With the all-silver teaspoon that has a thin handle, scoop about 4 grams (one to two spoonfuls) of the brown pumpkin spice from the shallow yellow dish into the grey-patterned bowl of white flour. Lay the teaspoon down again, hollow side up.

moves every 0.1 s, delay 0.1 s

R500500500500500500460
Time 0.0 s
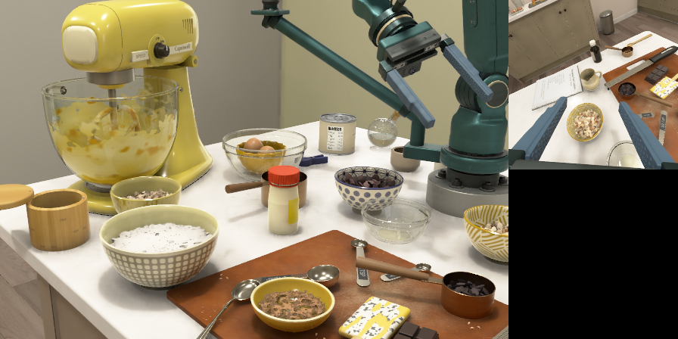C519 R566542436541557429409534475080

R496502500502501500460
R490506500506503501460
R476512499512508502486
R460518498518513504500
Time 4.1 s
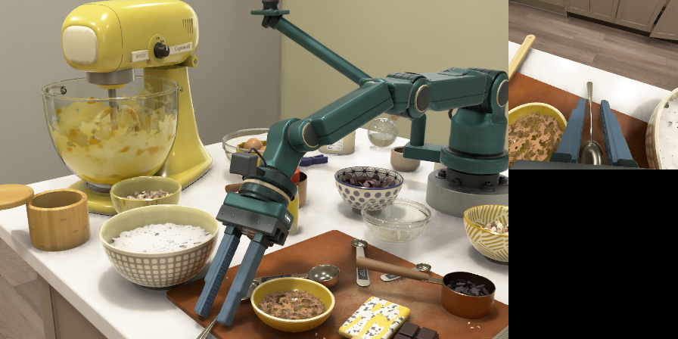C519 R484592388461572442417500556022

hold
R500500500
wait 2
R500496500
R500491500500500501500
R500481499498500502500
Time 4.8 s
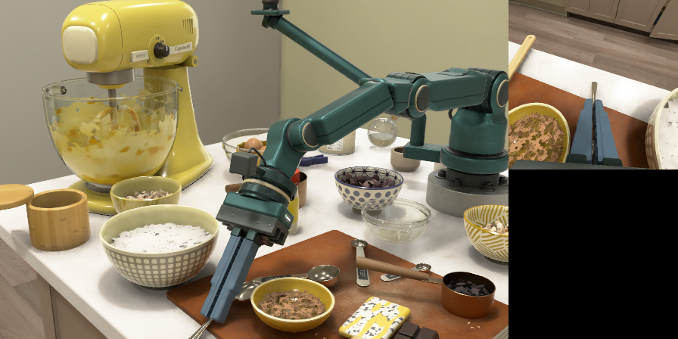C519 R484592388461572442417500556003

R502473496496499503500
R505465489491497505500
R509463481486495508500
R511465476483494510500
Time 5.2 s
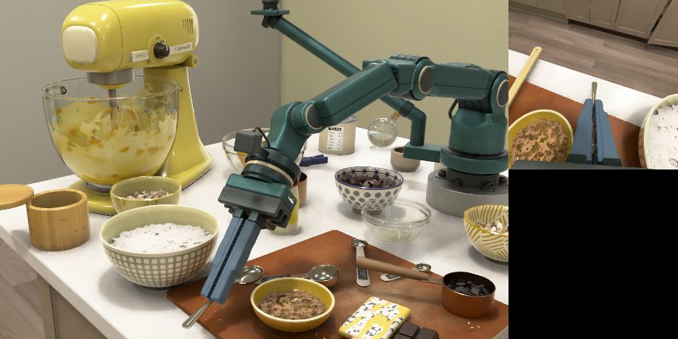C519 R485584387460568439417500555003

R512469476482494511500
R511475479483494510500
R511480483484495509500
R510484485484495508500
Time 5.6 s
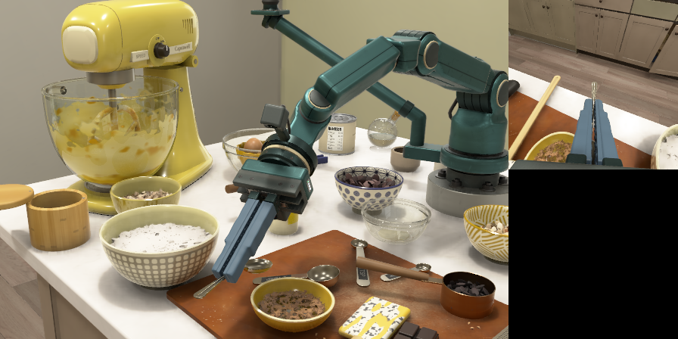C519 R489573379457549424413500549003

R510485487484495508500
R509486488483496509500
R509487490482496509500
R509490492480497510500
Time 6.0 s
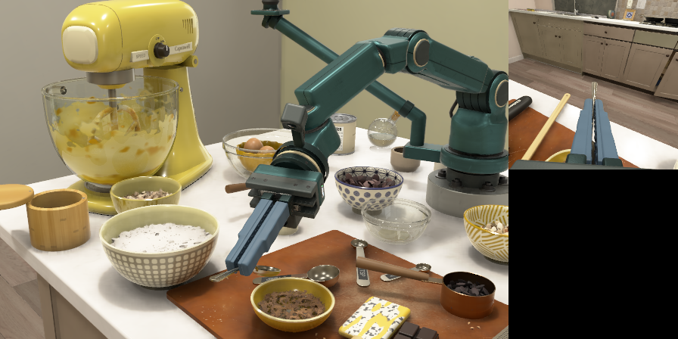C519 R493568374458531414410501544003

R509493494480497510500
R508497497481497509500
R506500499485498507500
R504501500489499505500
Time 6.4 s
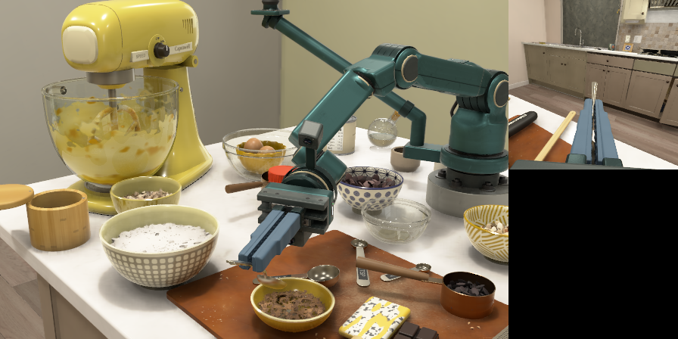C519 R496566372459506409409500541003

R502501500494499503500
hold
R501500500
R501500500500500500500
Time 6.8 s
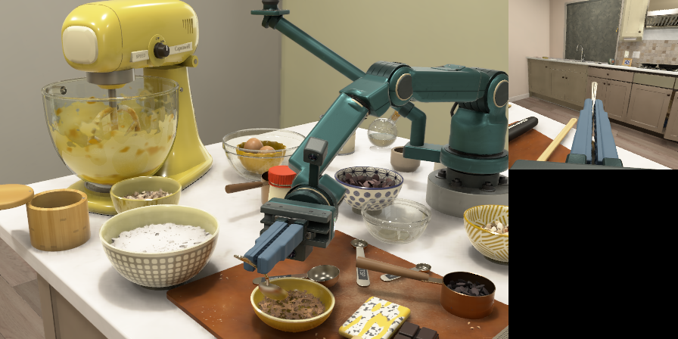C519 R497566372461495408408500539003

hold
R500500500
R500502500
R500506500
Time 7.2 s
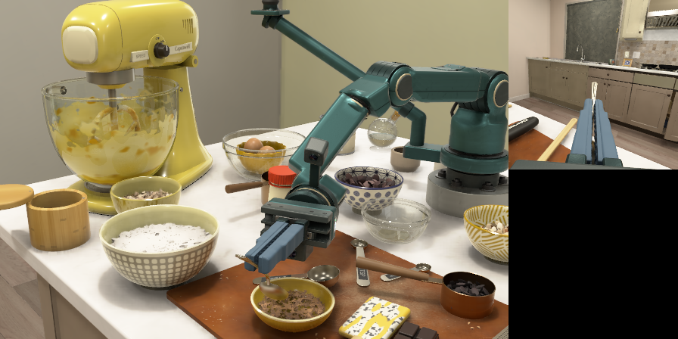C519 R497566372461495408408500539003

R500511501
R500516501
R501518504501500499500
R503518507503500499500
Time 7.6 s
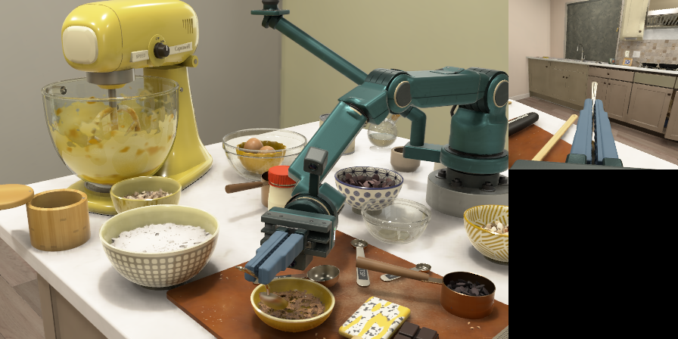C519 R497570372461495408408500539003

R504517508508500497500
R504516507514500494500
R503515505518500492500
R502515504521500491500
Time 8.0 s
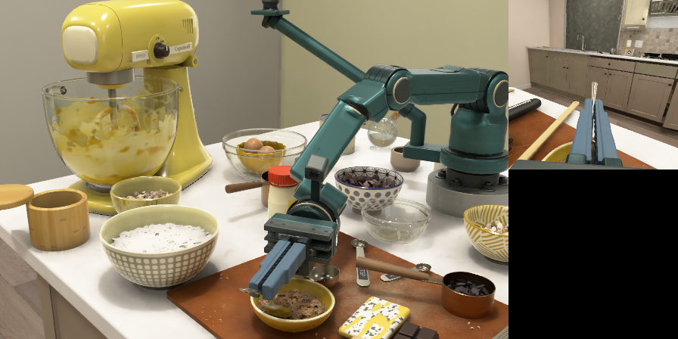C519 R498575374461506408408500539003

R502516503521500491500
R502516503522500491500
R501515501520500491500
R499513500518500493500
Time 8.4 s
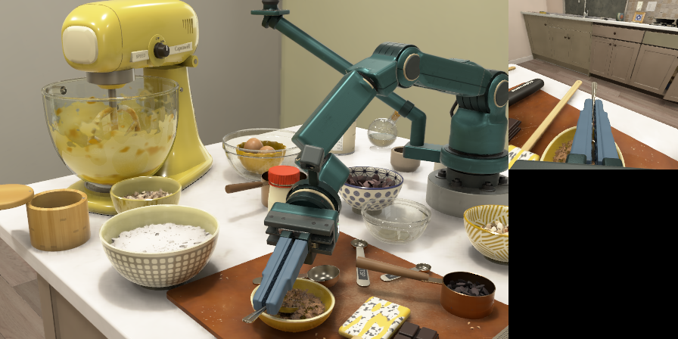C519 R499581375464533413408500539003

R497511500516501493500
R497508500515501494500
R497504499514501494500
R497498498513501494500
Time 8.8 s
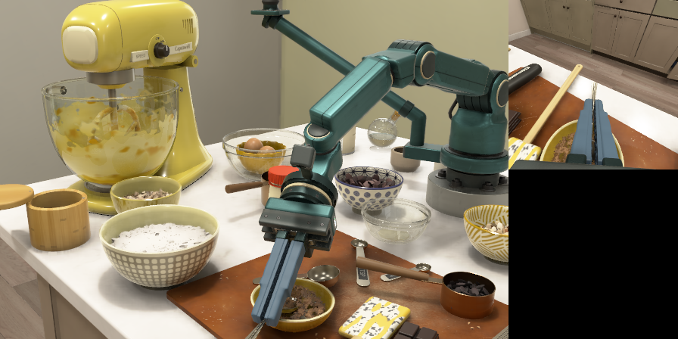C519 R499584375467552421408501539003

R497488498510502495500
R497480499507502497500
R497478499503502498500
R498483499
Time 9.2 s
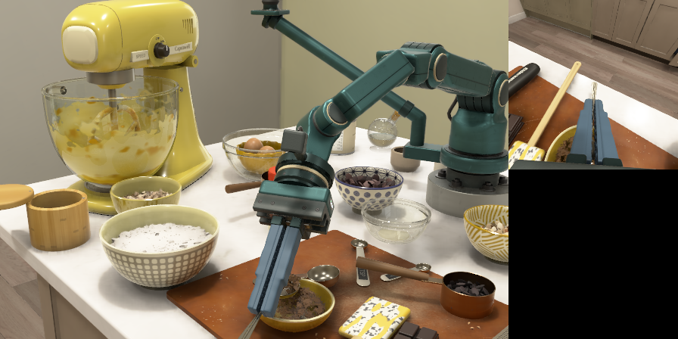C519 R498580374469562428408501540003

R499491499
hold
R500499500
hold
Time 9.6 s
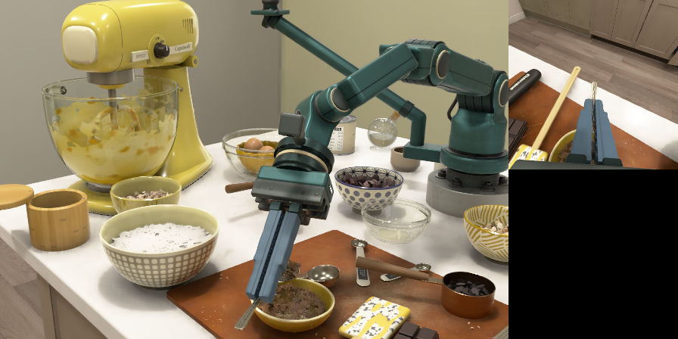C519 R497577374469563428409502541003

hold
hold
R495497505500502500500
R488494512500504500500
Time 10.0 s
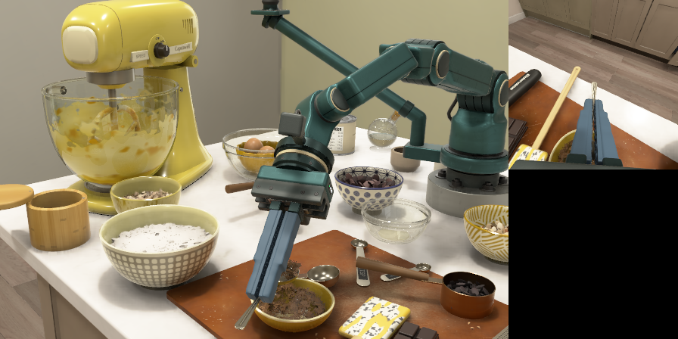C519 R497577374469562428409502541003

R477487524500507501500
R467482534501509502500
R458478541501510504500
R453477540502508507500
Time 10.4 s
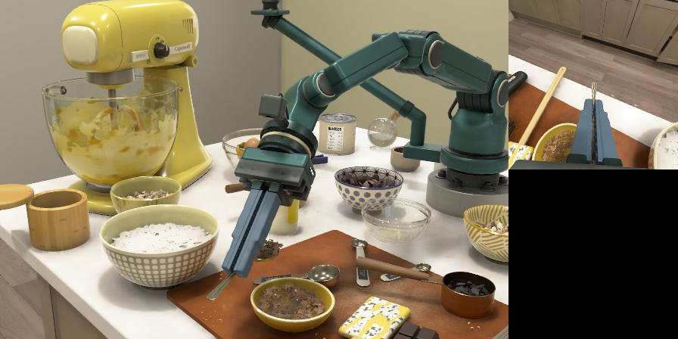C519 R489572383463562431412501548003

R454479532504502514500
R458482521506495521500
R467486511508491528500
R475488505509489532500
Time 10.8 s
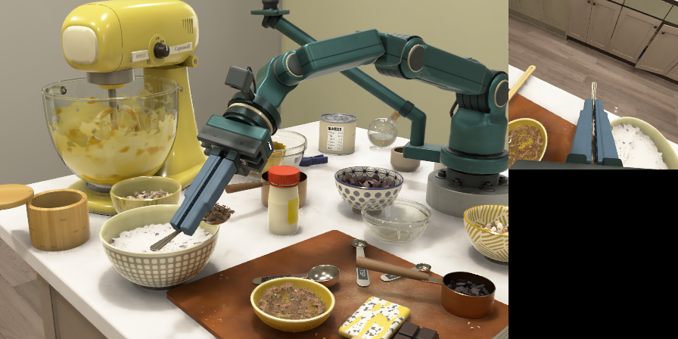C519 R474565393452558434414483548003

R482490505511489534500
R486491506512490534500
R489494507511492531500
R492496507510494527500
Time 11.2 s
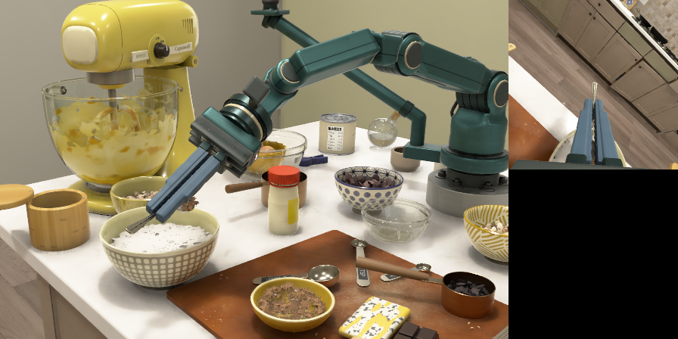C519 R468562395440545434423446533003

R494498507509495523500
R495498506508496520500
R496498505507496518500
R497498504506497517500
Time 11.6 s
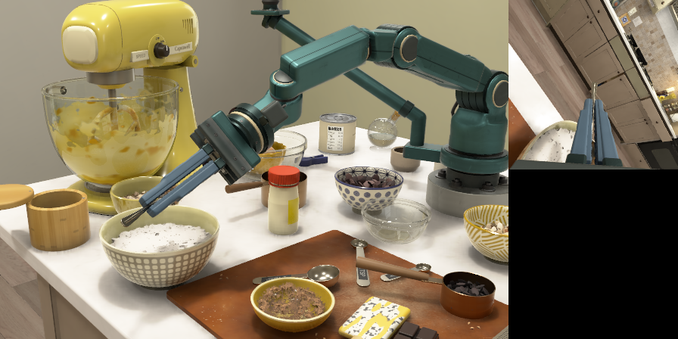C519 R466561397433535434437426524003

R497498503506497517500
R497498503505497517500
R497498503506497518500
R497496504506497521500
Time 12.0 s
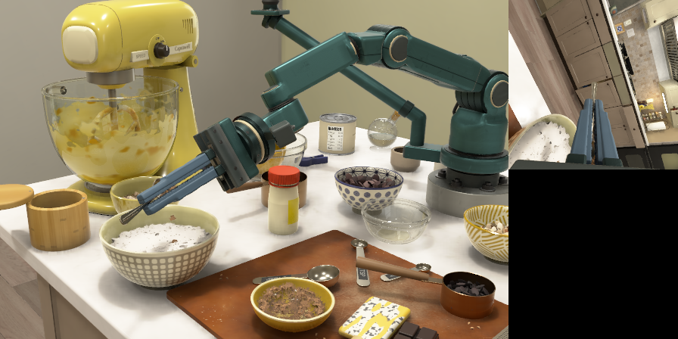C519 R465561398430527434452414516003

R497495504507497524500
R497494504508497529500
R497492504510498535500
R498487503511499539500
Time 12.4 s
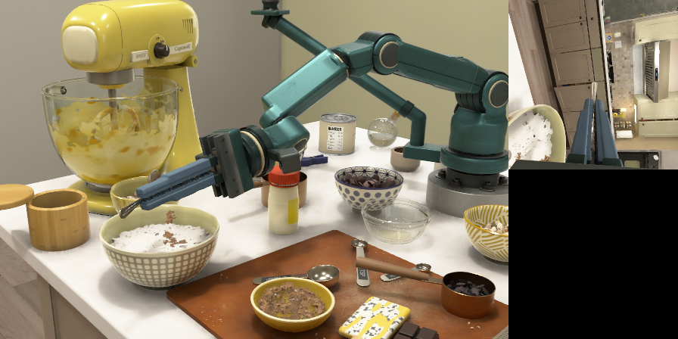C519 R464559399427510433481402506003

R498482502512500540500
R499478501512500539500
R500478500511499537500
R500478501510498534500
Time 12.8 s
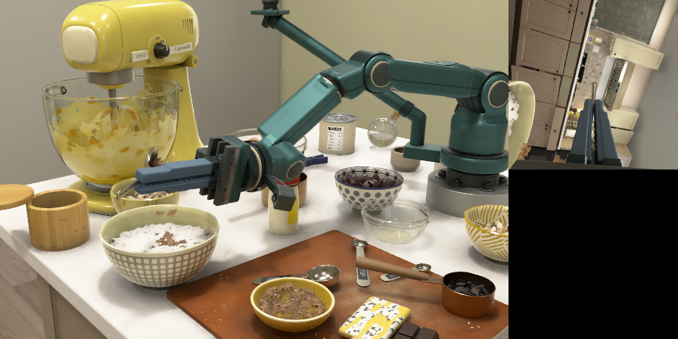C519 R464554400428486432526404492003

R500479501509497531500
R500483501508497525500
R500488500505498518500
R500493500503499510500
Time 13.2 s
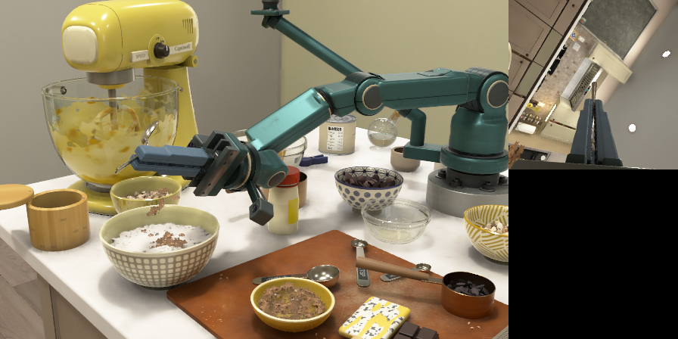C519 R464547400438470427558420484003

hold
hold
hold
hold
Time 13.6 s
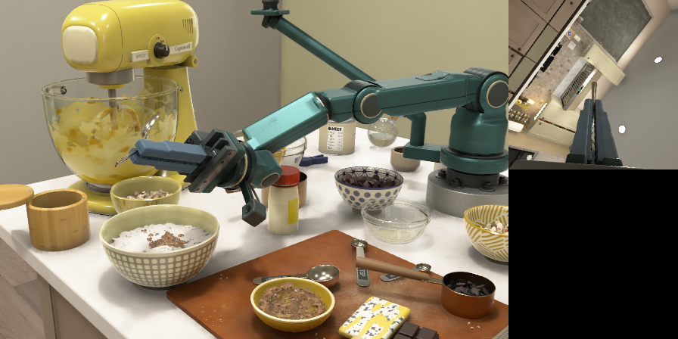C519 R463546400440467427562424483003

hold
R502502498499499496500
R505503497497499492500
R511506493494497483500
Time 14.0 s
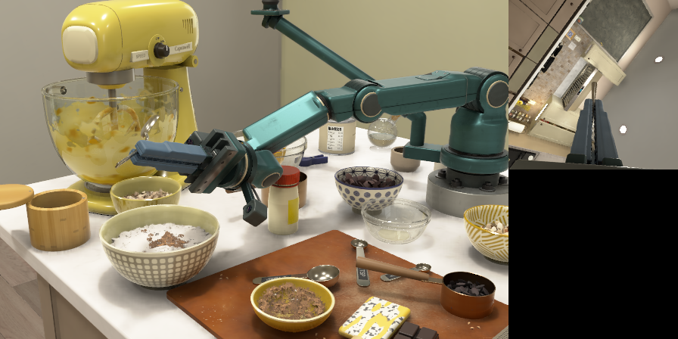C519 R464546400440468427561422484003

R516508491491496475500
R521511486488495465500
R525513483486494459500
R528514480486494455500
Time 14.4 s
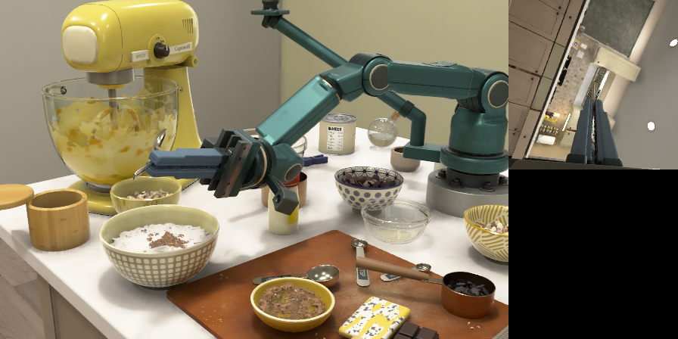C519 R469549396435479427534406496003

R529514479486494454500
R530513477486494454500
R530512475485494453500
R532511473484494453500
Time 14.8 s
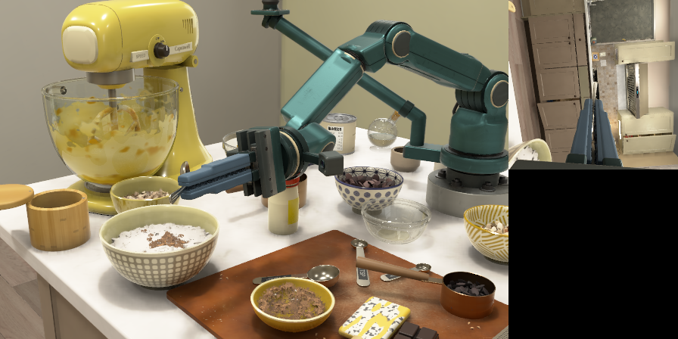C519 R479553389435502424481403514003

R533510471483494453500
R534509470482493455500
R534510470480492456500
R532511474479490459500
